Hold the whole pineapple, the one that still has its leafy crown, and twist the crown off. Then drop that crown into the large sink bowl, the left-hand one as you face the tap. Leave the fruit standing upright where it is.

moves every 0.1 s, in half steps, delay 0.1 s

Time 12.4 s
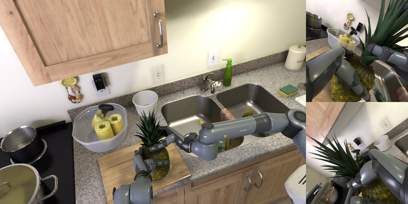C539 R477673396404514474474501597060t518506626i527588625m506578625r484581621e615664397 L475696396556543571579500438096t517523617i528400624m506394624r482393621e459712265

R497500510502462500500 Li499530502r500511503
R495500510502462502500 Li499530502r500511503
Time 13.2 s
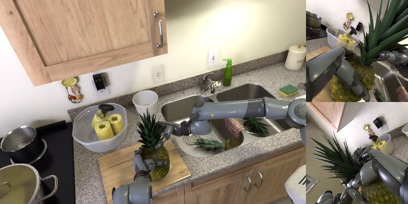C539 R477673396433514427427502568060t518505626i527587626m506577625r484581621e605642387 L475696396556543570578500438096t517523617i528400624m506394625r482393621e459712266

R493496511504466504500 Li500529502r499511503
R493498511502466504500 Li500529502r499511503
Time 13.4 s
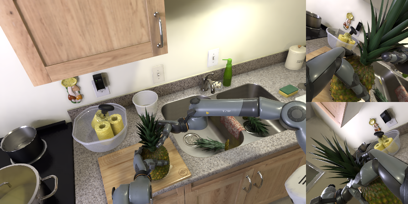C539 R476673397443514419418502558060t518505625i527587626m506577625r484581621e600645386 L475696396556543570578500438096t517524617i528400624m506394625r482393621e459712266

R493498511502466504500t497534498i500484500m500484495 Li500529502r499511503
R493498511502470504500i500485500 Li500529502r499511503
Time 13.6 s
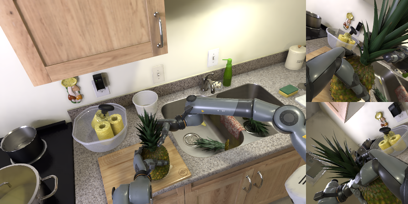C539 R476674397454514412411502546060t518505625i527586626m506576625r484581621e594649386 L475696396556543570578500438096t517524617i528400624m506394625r482393621e459712266

R493498511502476504500i500485500e442542481 Li500529502r499512503
R495498510502488504500i500484499 Li500529502r499512502
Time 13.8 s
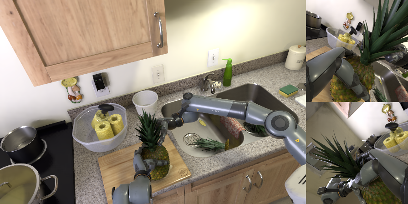C539 R476674397463514408407502538060t518505625i527587626m506576625r484581621e588653384 L475696396556543570578500438096t517524617i528400624m506394625r482393621e459712266

Ri500484499 Li500529502r499512502
Ri500485500 Li500529502r499511502
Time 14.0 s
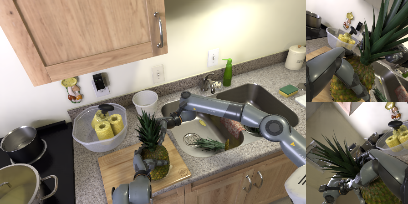C539 R476674397465514408407502536060t518505625i527586625m506576625r484581621e587653383 L475696396556543570578500438096t517524617i528400624m506394625r482393621e459712266

R499498508501500506500i500486500 Li500529502r499511503
R497498508i500486500 Li500529502r499511503
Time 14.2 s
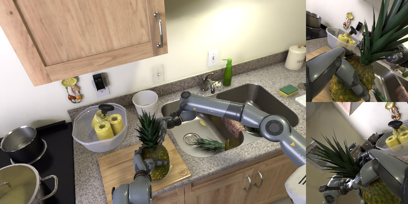C539 R476674397465514407407502536060t518505625i527586626m506577625r484581621e587654383 L475696396557543570578500437096t517524617i528400624m506394625r482393621e459712266

Rt497533498i500485500 Li500529502r499511503
Rt497525500i500489500m500488497 Li500529502m499524501r499511503
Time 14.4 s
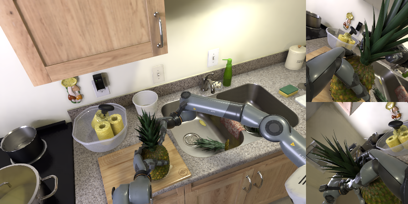C539 R476674397465514407407502536060t518505625i527586626m506577625r484581621e586654383 L475696396557543570578500438096t517524617i528400624m506394625r482393621e459712266

Rt499508500i500496500m500496499 Li500530502m499524501r499511503
Rt500499500i500501500m500501500r500501500 Li500530502m499524501r498511503
Rr500502500 Li500529502m499524501r498511503
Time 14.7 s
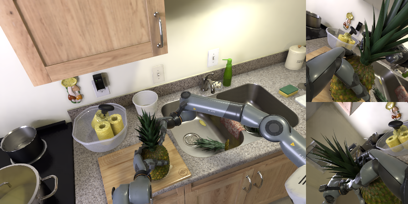C539 R476674397465514408407502536062t518503625i527586626m506576625r484581621e586654383 L475696396557543570578500437096t517524617i528400624m506394625r482393621e459712266

Rt500500501i500503500m500503500r500503500 Li500529502m499524501r498511503
Rt500501501i500503500m500504500r500503500 Li500529502m499524501r498511503
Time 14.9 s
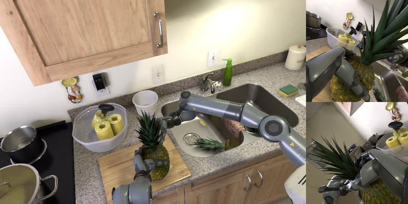C539 R476673397464514408407500536067t518499625i527588626m506577625r484582621e586654383 L475696396556543570578500437096t516524617i528400624m506394625r482393621e459712266

Rt500497500i501507500m500508500r499507500 Li500529502m499524501r498511502
Rt500488496i501512500m500518500r499515500 Li500530502m499523501r498510502
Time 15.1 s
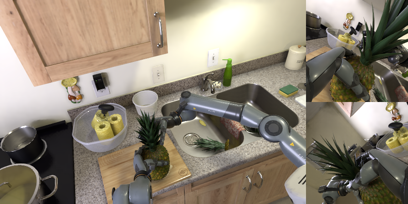C539 R476673398464514408407500536073t518497625i528591626m506581625r484585621e586654383 L475696396556543570578500437096t516524617i528400624m506394625r482393621e459712266

Rt500479491i502517497m500526500r498524499 Li500530502m499523501r498510502
Rt499471486i502519493m500524498r498525495 Li500529502m499523501r498510503
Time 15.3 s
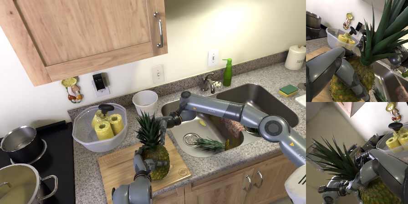C539 R476673398464514408407500536095t517487622i529601625m506595625r483598621e586655383 L475696396557543570578500437096t516525617i528400625m506395625r482393621e459712266

Rt500473484i502514493m500521494r498518495 Li500529502m499523501r498510503
Rt499479487i501510495 Li501529501m499523500r498510503
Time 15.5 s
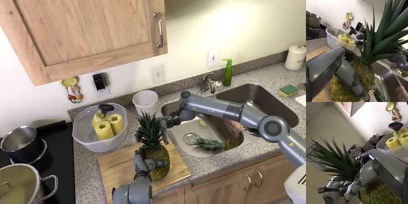C539 R476673398464514408407500536096t517469612i529608622m506609623r481612618e586655383 L475696396557543570578500437096t516525617i528401625m506395625r482393621e459712266

Rt500497498i501509494m500509495r499505497 Li501529501m499523500r498510502
R502500500500508500500t499500498i501511493m500506496r499505497 Li501529501m499523500r498510502
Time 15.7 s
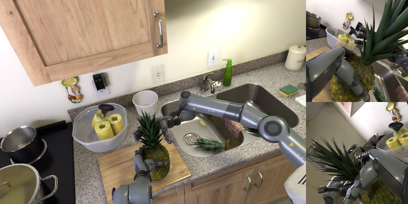C539 R476673398464514408407500536096t518468612i530612621m506615619r481615616e586655383 L475696396557543570578500437096t516525617i528401625m506395625r482393621e459712266

R504500498500518500500t499501500 Li501529502m499523501r498510502
R506498499500524500500t500504503i500503497 Li501529502m499523501r498510502
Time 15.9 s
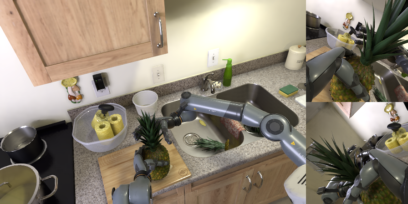C539 R476673398458514410409500542096t517467610i531620616m506619617r481619614e590651384 L475696396557543570578500437096t516525617i528401625m506395625r482393621e459712266

R508500499500528498500t500505505i500499500 Li501529502m499523501r498510502
R506500497500532498500t500505504 Lt498472508i501529501m499523500r498510503
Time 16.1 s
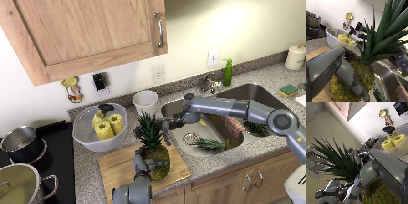C539 R476673398451513414413500549096t517470613i531620615m506619617r481619614e593649385 L475696396557543570578500437096t516525617i528401625m506395625r482393621e459712266

R506500497500536500500 Li501529501m499523500r498510503
R506500497500536500500 Li501529501m499523500r498510503
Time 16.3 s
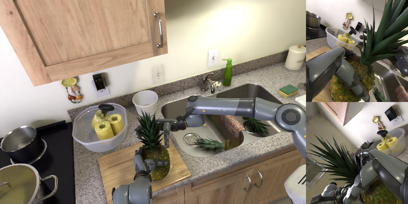C539 R476673398438514423422500563096t517473615i530619616m506619617r481619614e601643386 L475696396557543570578500437096t516523618i528400624m506395625r482393621e459712266

R507500495500536500500 Lt497473508i501529502m499523501r498510502
R507500495500536500500 Li501530502m499524500r498511502
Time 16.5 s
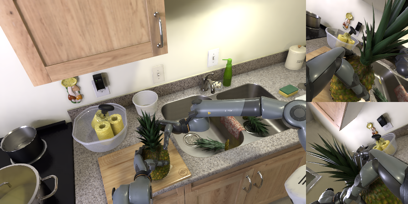C539 R477673397427513433432500573096t517474616i530619616m506619617r481619614e607641387 L475696396557543570578500437096t516523618i528400624m506394625r482393621e459712266

R505504494500534500500 Li500530502m499524501r498511502
R503504492500530498500 Lt497473508i501530502m499523501r498510503
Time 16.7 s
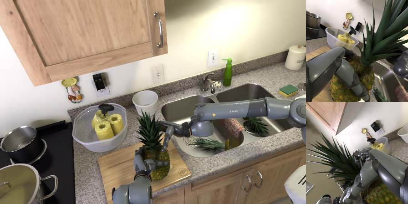C539 R477673397419513443442500582096t517474616i530619616m506619617r481619614e612646390 L475696396557543570578500437096t516525617i528401625m506395625r482393621e459712266

R503506490500528498500 Li501529502m499523501r498510503
R505502494500530498500 Li501529501m499523500r498510503
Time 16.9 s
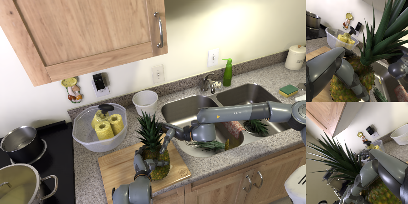C539 R477673396415514450449500586096t517474616i530619616m506619617r481619614e615651393 L475696396557543570578500437096t516524617i528401625m506395625r482393621e459712266

R508498505500534500500 Lt498473508i501529502m499523500r498510502
R504494500500536502500 Lt498473508i501529502m499523500r498510502
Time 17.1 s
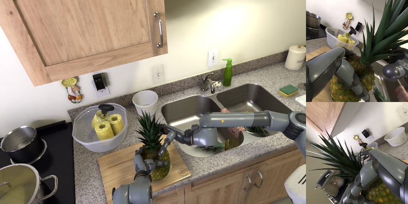C539 R477674396408515463463500593096t517474616i530619616m506619617r481619614e617674399 L475696396557543570578500437096t516524617i528401625m506395625r482393621e459712265

R502496496500538502500 Li501529502m499523501r498510502
R500498496500538502500e468520495 Li501529502m499523501r498510502
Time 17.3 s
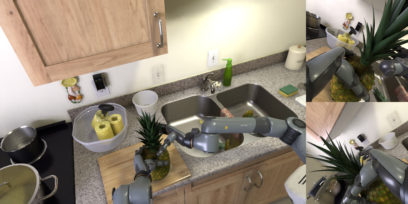C539 R478674396404515477477500597096t517474616i530619616m506619617r481619614e615679399 L475696396557543570578500437096t516524617i528400625m506395625r482393621e459712266

R499498494500536502500 Li501529502m499523501r498510502
R497498492500536502500 Li501529502m499523501r498510503
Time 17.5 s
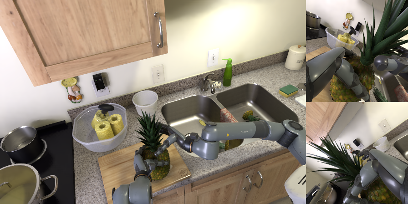C539 R478673397402515490490500600096t517474616i530619616m506619617r481619614e611680398 L475696396557543570578500437096t516524617i528400625m506395625r482393621e459713266

R497500490500536502500e449474489 Li501530502m499523501r498510503
R497500492500536502500e453444486 Li501530502m499523500r498510503
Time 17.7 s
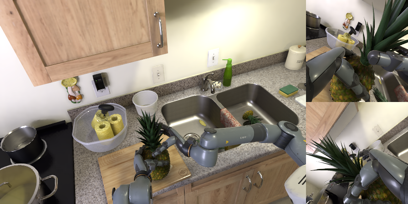C539 R478673396401514500500501600096t517474616i530619616m506619617r481620614e609680397 L475696396557543570578500437096t516524617i528400625m506395625r482393621e459713266

R497500492502534500500e453438482 Li501529502m499523500r498510502
R494500495502530500500t500503500i499495503m500496503r501495503e450450477 Li501529502m499523500r498510502
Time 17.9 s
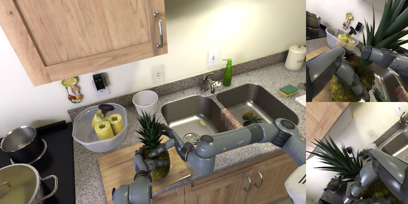C539 R478673396402514516517500599096t517474616i530619616m506619617r481619614e602672395 L475696396557543570578500437096t516524617i528401625m506395625r482393621e459712265

R490500497500526500500 Li501529502m499523501r498510502
R490500499500518500500t500502500m500496503e465482483 Li501529502m499523501r498510502
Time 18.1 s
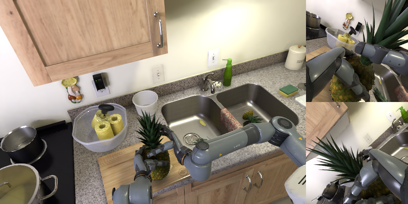C539 R477673396404514526526500596096t517475616i530615618m506617619r481616616e596669393 L475696396557543570578500437096t516524617i528401625m506395625r482393621e459713266

Rt500499500e483488490 Li501529502m499523501r498510502
Rt500497500m500501500r500496503 Li501530502m499523500r498510502
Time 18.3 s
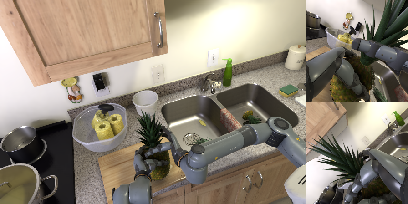C539 R477673396405514529529500596096t517476616i530614619m506615620r481615616e595668392 L475696396557543570578500437096t516524617i528401625m506395625r482393621e459712266

Rt500499500i500498501m500499500 Li501530502m499523500r498510503
Rt500502502i500496502m500498501r501495503 Li501529502m499523500r498510503
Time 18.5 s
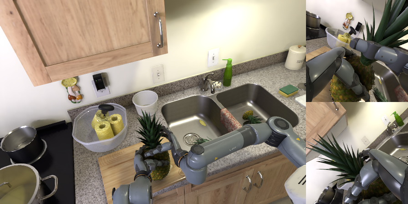C539 R477673396405514529529500596096t517475616i530614619m506616620r481613618e595667391 L475696396557543570578500437096t516524617i528401625m506395625r482393621e459713266

Rt500499500i500499501r500497501 Li501529502m499523501r498510503
Rt500503500i500497502m500496503r501494502 Li501529502m499523501r498510502
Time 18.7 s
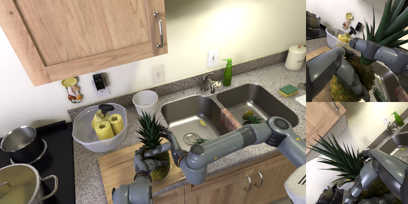C539 R477673396405514529529500596096t517478618i530611620m506614620r482610620e594667391 L475696396557543570578500437096t516524617i528401625m506395625r482393621e459713266

Rt499502500i500497502m500496503 Li501530502m499523501r498510502
Rt500508503i500496503m500496503 Li501530502m499523500r498510502
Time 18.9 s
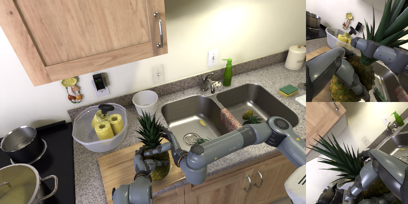C539 R477673396405514529529500596096t517479618i530611621m506612622r482608620e594667391 L475696396557543570578500437096t516524617i528401625m506395625r482393621e459713266

Rt500507503i500496502m500495502r500495500 Li501529502m499523500r498510502
Rt500506503i499495502m500494501r500495500 Li501529502m499523500r498510502
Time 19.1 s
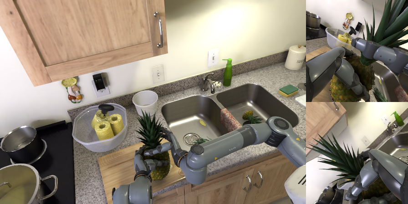C539 R477673396405514529529500596096t517483620i529609622m506610624r482605621e594667391 L475696396557543570578500437096t516524617i528401625m506395625r482393621e459713266

Rt499500500i500499500m500494501r500495500 Li501530502m499523500r498510502
Rt500499499r500495500 Li501530502m499523501r498510503
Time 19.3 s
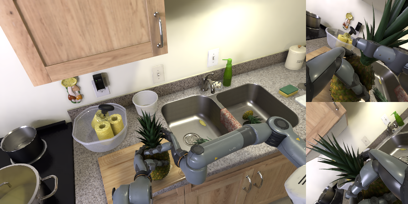C539 R477673396405514529529500596096t517483620i529607623m506605624r483601621e594667391 L475696396557543570578500437096t516524617i528401625m506395625r482393621e459713266

Rm500494500r500495500 Li501530502m499523501r498510503
Ri500501500r500495500 Li501529502m499523500r498510503
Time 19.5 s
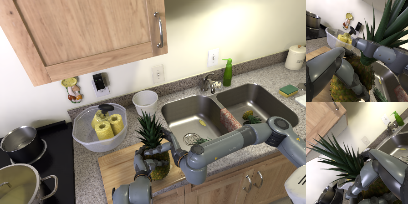C539 R477673396405514529529500596096t517484620i529607622m506601625r483597621e594667391 L475696396557543570578500437096t516524617i528401625m506395625r482393621e459713266

Rm500495500r500495500 Li501529502m499523500r498510502
R500500500t500499500i500501500m500495501r500495500 Li501529502m499523500r498510502
Rm500495501r500495500 Li501530502m499523500r498510502
